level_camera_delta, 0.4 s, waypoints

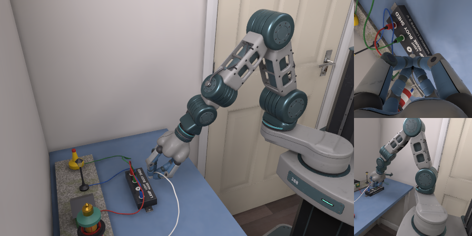R -62 596 721, -53 85 -1, 46 27 -85, 4, tips 0 -10 156, 10 0 157, 0 13 158, -14 0 158. Camera 699, 1 48 87, 100 -1 0

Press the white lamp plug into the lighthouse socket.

R480501507462554482496t500506497i489500493m500487493r513500493
